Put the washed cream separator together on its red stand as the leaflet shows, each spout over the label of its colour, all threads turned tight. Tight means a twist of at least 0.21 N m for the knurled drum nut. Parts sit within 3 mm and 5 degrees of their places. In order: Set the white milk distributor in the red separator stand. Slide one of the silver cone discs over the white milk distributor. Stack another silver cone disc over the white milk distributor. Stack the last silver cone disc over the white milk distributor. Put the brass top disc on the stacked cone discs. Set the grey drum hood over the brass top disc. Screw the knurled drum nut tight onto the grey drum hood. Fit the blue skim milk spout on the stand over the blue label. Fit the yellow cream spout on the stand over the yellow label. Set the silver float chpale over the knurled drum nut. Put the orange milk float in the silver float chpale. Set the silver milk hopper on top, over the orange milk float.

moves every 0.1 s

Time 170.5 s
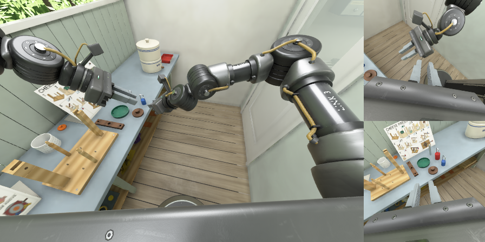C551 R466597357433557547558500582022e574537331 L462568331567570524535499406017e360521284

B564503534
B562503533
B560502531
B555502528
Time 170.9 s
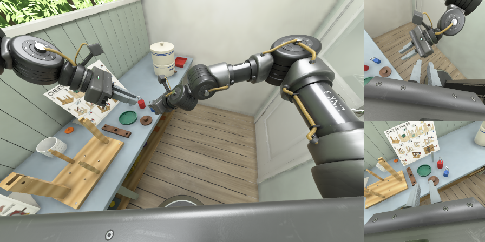C551 R466597357433557548558500582022e574537332 L462568331567570524535499406017e360521284

R501499499 B553502527
B549502526
B545501522
B541501521
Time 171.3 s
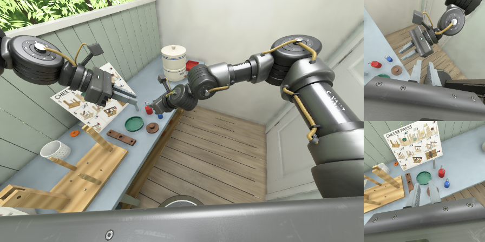C551 R466597357433557547558500582022e574537333 L462568331567570524535499406017e360521284

B537501519
B533501517
L501499499 B528501513
B523501510
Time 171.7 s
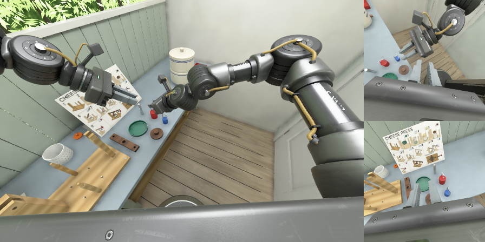C551 R466597357433557547558500582022e574537333 L462568331567570524535499406017e360521285

R501499499 B519501509
B515501506
B510501505
B505500502
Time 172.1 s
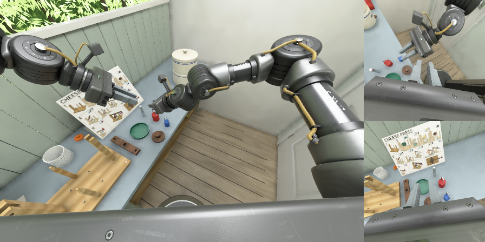C551 R466597357433557547558500582022e573537335 L462568331567570524535499406017e360521285

L500500499
hold
hold
hold
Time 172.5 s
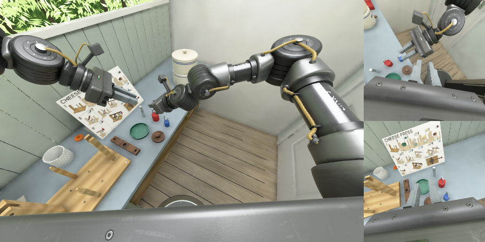C550 R466597357433557548558500582022e573537336 L462568331567570524535499406017e360521286

hold
hold
hold
hold
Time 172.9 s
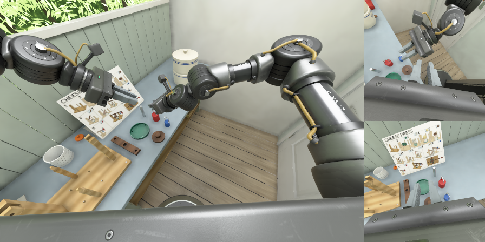C550 R466597357433557548558500582022e573537335 L462568331567570524535499406017e360521286

L488500504500497501523
L473500510499494502500
L458500515499491502500
L450501517499489502500
